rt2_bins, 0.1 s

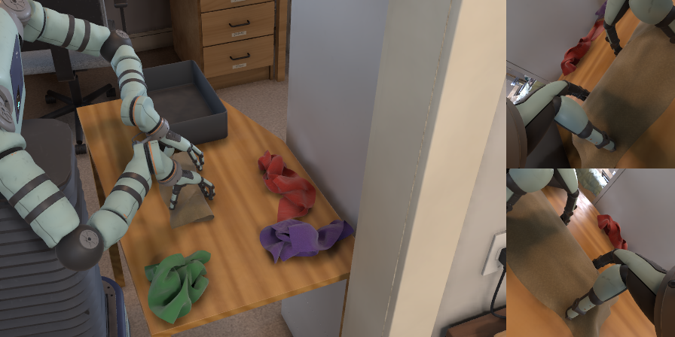R 457 -135 813, 0 0 -100, 96 27 0, 81, tips 13 -10 103, 18 85 105, 3 90 105. L 450 0 814, 0 0 -100, -99 14 0, 81, tips 13 11 103, 18 -89 104, 3 -89 105. Base. Camera 367 -1332 1877, 16 76 -63, 98 -20 0

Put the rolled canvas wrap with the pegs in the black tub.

0 127 128 127 128 128 128 9 128 127 127 128 129 127 128 126 127 127 128 127 128 128 128 15 128 125 128 128 128 128 128 127 128 128 128 128
